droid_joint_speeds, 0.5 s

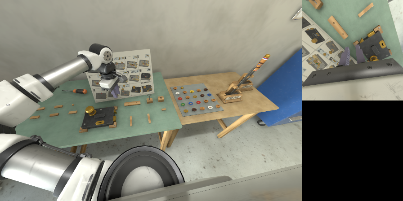R joints -74 107 82 113 71 90 73, 664 110 142, 0 0 -100, -91 41 0, 19. Torso joints 611. Base. Head -10 50. Camera 246 -13 548, 63 -11 -76, -17 -99 0

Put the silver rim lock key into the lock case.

[0.61, 0.04, 0.05, -0.06, -0.03, -0.06, -1.11, 0.83, -0.001, 0.000, 0.000, 0.000, 0.00, 0.00]
